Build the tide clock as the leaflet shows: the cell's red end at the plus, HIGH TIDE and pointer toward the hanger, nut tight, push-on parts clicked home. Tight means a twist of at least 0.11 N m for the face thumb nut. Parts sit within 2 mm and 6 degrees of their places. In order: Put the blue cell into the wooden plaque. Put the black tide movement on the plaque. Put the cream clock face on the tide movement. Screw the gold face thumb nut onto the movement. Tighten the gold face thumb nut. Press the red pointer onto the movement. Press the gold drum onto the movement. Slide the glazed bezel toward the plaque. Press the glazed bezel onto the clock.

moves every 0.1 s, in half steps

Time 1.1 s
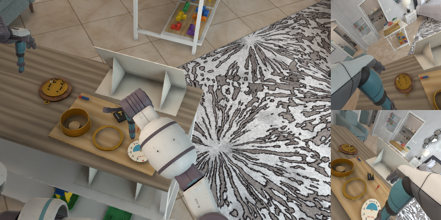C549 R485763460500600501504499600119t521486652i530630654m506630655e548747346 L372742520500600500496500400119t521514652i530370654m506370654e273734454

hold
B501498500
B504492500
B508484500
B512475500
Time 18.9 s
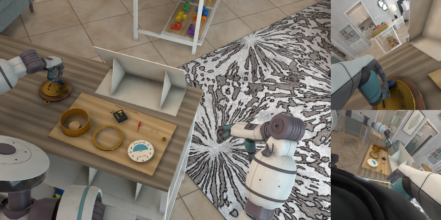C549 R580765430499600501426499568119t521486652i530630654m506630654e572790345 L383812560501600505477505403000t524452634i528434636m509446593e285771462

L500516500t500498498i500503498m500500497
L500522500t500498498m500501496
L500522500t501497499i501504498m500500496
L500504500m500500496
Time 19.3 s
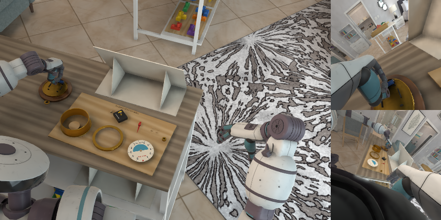C549 R580765430499600501426499568119t521486652i530630654m506630654e572790345 L383814560501600505477506403000t524451632i528434635m509446589e285772462

L501480498m500500497
L501462498t500497499m500500497
L500454500t500496498i500504498m500499497e503474503
L500468500i500505498m500500497
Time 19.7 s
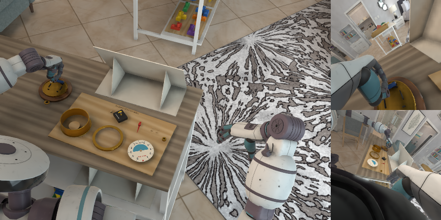C549 R580765431499600500426499568119t521486652i530630654m506630654e572790345 L383810560501600505477505403000t524451633i528435635m509446586e285769462

Lt501495498m500500497
Li501505497m500500496
Li501505497
Lt501496499i501504498m500500496
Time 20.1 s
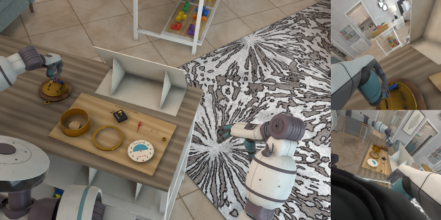C549 R580765431499600501426499568119t521486652i530630654m506630654e572790345 L383807560501600505477505403000t524451633i528435635m509445581e285768462

Lt501498500i500501501m500500499
Lt501507508i498487512m500503512
Lt499530520i498465521m498491548
Lt498553519i503453518m499451570
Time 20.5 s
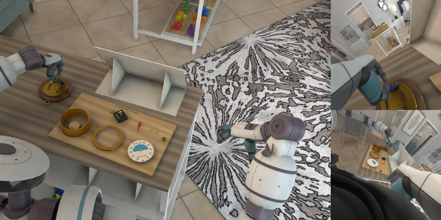C549 R580765430499600501426499568119t521486652i530630654m506630654e572790345 L383807560501600505477505403000t525454638i526429644m509448587e285768462

Lt497551511i507453506m500432560
Lt499531501m502434528
Lt499515497i504486497
Lt499507498i502493498m501484499
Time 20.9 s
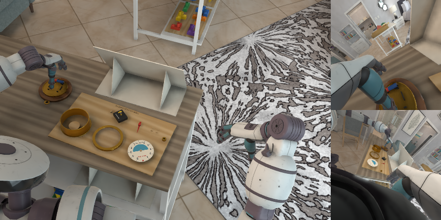C549 R580765430499600501426499568119t521486652i530630654m506630654e572790345 L383807560501600505477505403114t522509653i532375655m509376655e285768462

hold
hold
hold
L512490492500498500500t500494502i500502501m500502500
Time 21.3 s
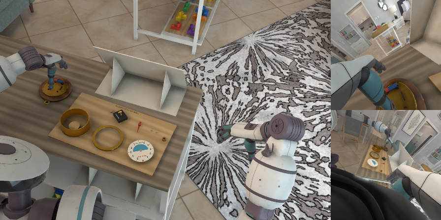C549 R580765430499600501426499568119t521486652i530630654m506630654e572790345 L383807560501600505477505403119t521513652i534370654m509370655e285768462

L528480483500494500500t500491501i500505501m500505500
L551468469500486500500t500488501i500508501m500509500
L572464456500480500500t500489500i500509500m500510500e545474527
L593468445497476501500t500490500i500510500m500511500e564470534
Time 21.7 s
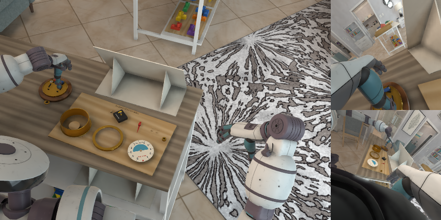C549 R580765430500600500426499568119t521486652i530630654m506630654e572790345 L394801553501600505487505401099t522499653i533381655m509380655e290766465

L605478437497472501500t500489500i500510500m500511500e579474538
L611488433497470501500t500489500i500510500m500511500e593480542
L612498431497468501500t500495500i500511500m500511500e606482543
L614502432497468503500t500497500i500510500m500505500e611490540
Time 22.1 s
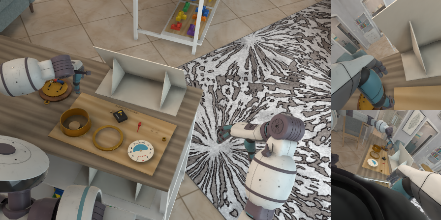C549 R580765430500600500426499568119t521486652i530630654m506630654e572790345 L416799540501600504509504400075t522489653i533394655m509394655e307761473

L614500432497468501500t500498500i500504500m500505500e623486537
L615500430496468500500i500503500m500504500e625492531
L613500429496468500500t500497500e631466523
L612504431496468500500t500499500m500501500e631426512
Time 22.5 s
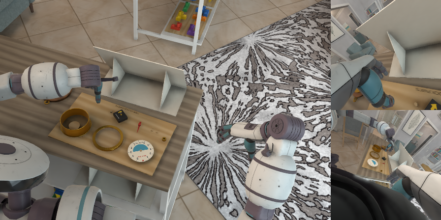C549 R580765431500600500426499568119t521486652i530630654m506630654e572790345 L439799526501600501531501405068t522487653i533398655m509398655e331758479

L608502436497470501500t500495500i500503500m500502500e624390498
L592508442497474501500t500499500i500501500m500501500e614398490
L576512451497478501500t500497500i500501500m500502500e599420484
L563518461498482499500t500501500i500499500m500499500e584446484
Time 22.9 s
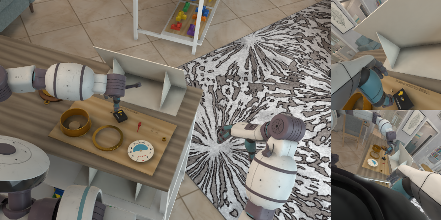C549 R580765430499600500426499568119t521486652i530630654m506630654e572789345 L457801514500600500547500412064t522484653i533400655m509400655e354739478

L557522467500484500500m500499500e572476488
L547520474500488500500m500499500e561504494
L537520478500490500500e545528501
L520510487e523526503
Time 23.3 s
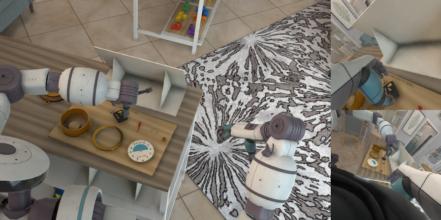C549 R580765430499600501426499568119t521486652i530630654m506630654e572790345 L466805509500600500555500416066t522485653i533399655m509399655e367738477

L507504494
hold
R500498500
hold
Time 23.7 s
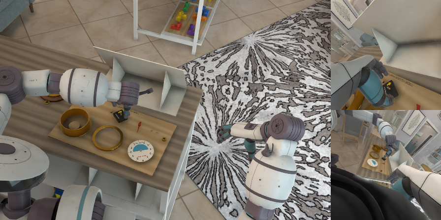C549 R580765430499600501426499568119t521486652i530630654m506630654e572790345 L466805509500600500555500416066t522485653i533399655m509399655e368740477

L500506500
L500516500
L500526500
L502528501498500499500
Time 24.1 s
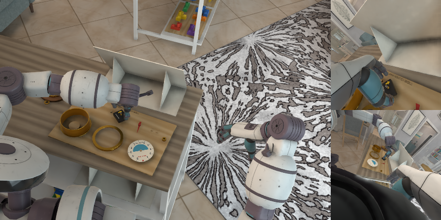C549 R580765430499600501426499568119t521486652i530630654m506630654e572790345 L466807509500600500555500416066t522485653i533399655m509399655e368742477

L502526501
L500524500
L498518499
L500510500
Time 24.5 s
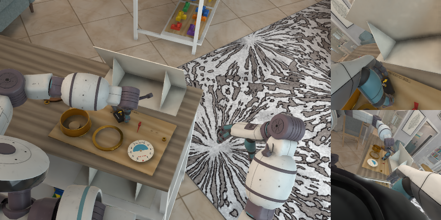C549 R580765430499600501426499568119t521486652i530630654m506630654e572790345 L466813509500600499555499416066t522485653i533399655m509399655e368745478

L500502500
hold
Lt500497500i500503500m500504500
Lt500493500i500507500m500507500
Lt500490500i500510500m500510500
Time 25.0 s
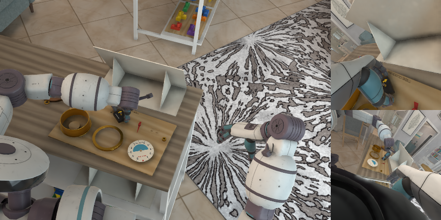C549 R580765430499600501426499568119t521486652i530630654m506630654e572790345 L466813509501600499555499416063t522484653i533400655m509400655e368745478

Lt500498500i500501500m500501500
Lt500494499i500502499m500502499
Lt500489498i500504499m500504498
Lt501486498i500507499m500507498
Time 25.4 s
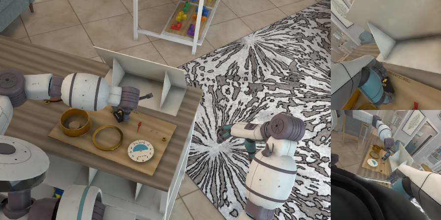C549 R580765430499600501426499568119t521486652i530630654m506630654e572790345 L466813509501600499555499416052t522478653i533405654m509405654e368745478

Lt501488498
L500496500t501487498i499508499m500508499
L500490500
L500482500
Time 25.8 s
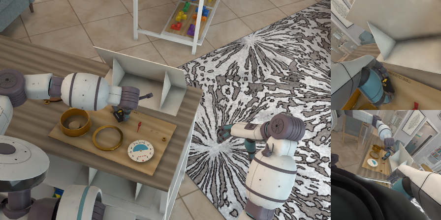C549 R580765430499600501426499568119t521486652i530630654m506630654e572790345 L466812509501600499555499416051t522477653i534406654m509406654e368745478

L500476500e501480496
L500472500
L500470500
L500478500
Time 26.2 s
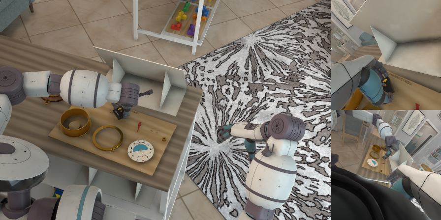C549 R580765430499600501426499568119t521486652i530630654m506630654e572789345 L466807509501600499555499416051t522478653i533406654m509406655e367741477

hold
hold
hold
L487492506500510500500e482474497
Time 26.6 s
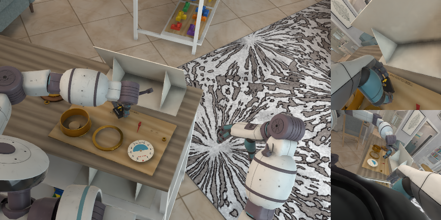C549 R580765430499600501426499568119t521486652i530630654m506630654e572789345 L466805509501600499555499416051t522478653i533406654m509406655e367741477

L471484512500522500500e455468499
L445474525500540500500e407466501
L426472533500554500500
L408476541500568500500
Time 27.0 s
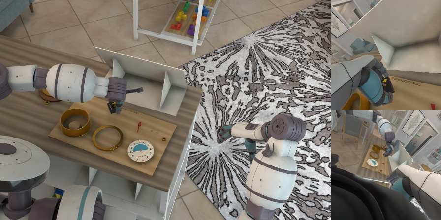C549 R580765430499600501426499568119t521486652i530630654m506630654e572790345 L457801513500600500532500405051t522478653i533406654m509406655e352735477

L406484542500576500500e333506491
L402492545500578500500e329514481
L405496544498580499500e336526473
L405500544498580499500
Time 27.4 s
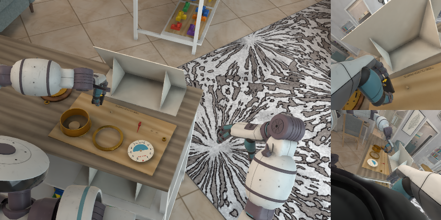C549 R580765430499600501426499568119t521486652i530630654m506630654e572790345 L441799521498600501487500401051t522478653i533406654m509406655e320737474

L407498544501580498500
L409502543501576498500
L413500540499572497500e408544467
L420498539499568497500e428538471
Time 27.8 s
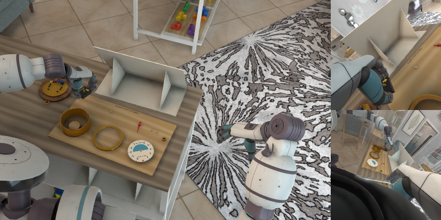C549 R580765430499600501426499568119t521486652i530630654m506630654e572790345 L420799530498600502432500426051t522478653i533406654m509406655e297746467

L422500538499564497500
L424500538500564500500
L422504540500566500500e480584496
L422504540498568499500e501604507
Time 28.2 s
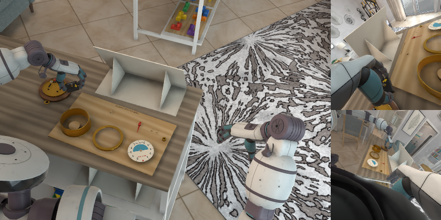C549 R580765430499600501426499568119t521486652i530630654m506630654e572790345 L405798537499600504407501464051t522478653i533406654m509406655e289756464

L420514539498566499500e513598510
L423520536498562499500
L431528533497554501500
L439530529497548501500
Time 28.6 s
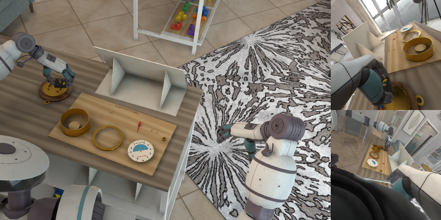C549 R580765431499600501426499568119t521486652i530630654m506630654e572790345 L389802544502600503400502506051t522478653i533406654m509406655e291771466

L451530526499540502500
L462526519499530502500
L478516511499518502500
hold
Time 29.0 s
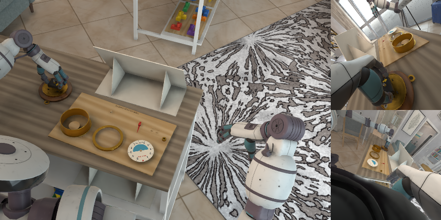C549 R580765431499600501426499568119t521486652i530630654m506630654e572790345 L382807548503600503404502526051t522478653i533406654m509406655e296774468

hold
hold
hold
L502504501491498511500
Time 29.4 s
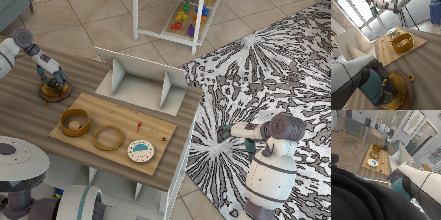C549 R580765430499600501426499568119t521486652i530630654m506630654e572790345 L381807548502600502404502528051t522478653i533406654m509406655e296774468

L504508501486498518500
L506508502488500514500
L502510501
hold
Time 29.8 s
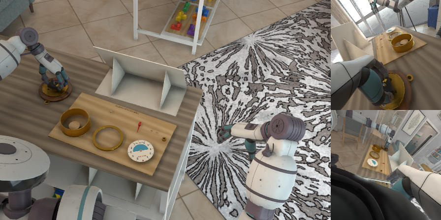C549 R581765431499600500426499568119t521486652i530630654m506630654e572790345 L381809548494600495404496528051t522478653i533406654m509406655e302772471

L498502499
L502500501
L506500502
hold
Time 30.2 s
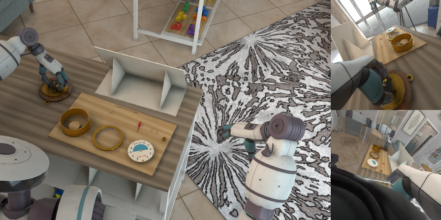C549 R580765430499600501426499568119t521486652i530630654m506630654e572790345 L382809548494600495404496528051t522478653i533406654m509406655e302772471

L502502501503500499500
L499504497507500494500e480502492
L495506496508500490500
L493506495509500489500
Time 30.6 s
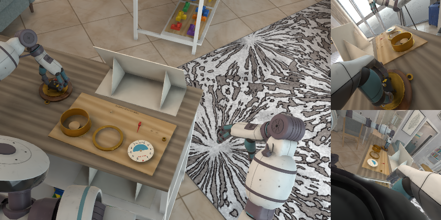C549 R580765430499600501426499568119t521486652i530630654m506630654e572790345 L381810548497600499404497527051t522478653i533407654m509407655e299772470

L495506496508500490500
L496504499
hold
hold
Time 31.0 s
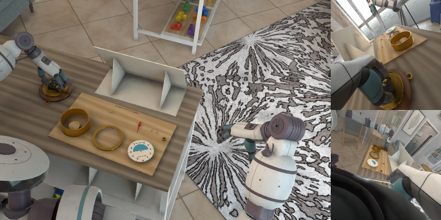C549 R580765430499600501426499568119t521486652i530630654m506630654e572790345 L381810548501600502404500527051t522478653i533407654m509407655e296774468

Lt501493499i500503500m500503499
Lt500499500i500499500m500501500
Lt500501500m500499500
hold
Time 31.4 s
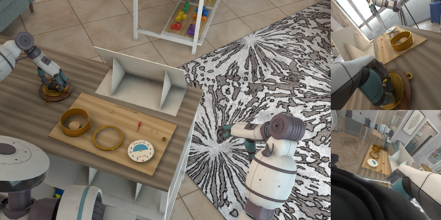C549 R580765430499600501426499568119t521486652i530630654m506630654e572790345 L381810548501600502404501527054t522479653i533405655m509405655e296774468

Lt500501500i500499500m500499500
Lt500501500m500499500
Lt500505500i500495500m500495500
Lt500506500i500494500m500494500
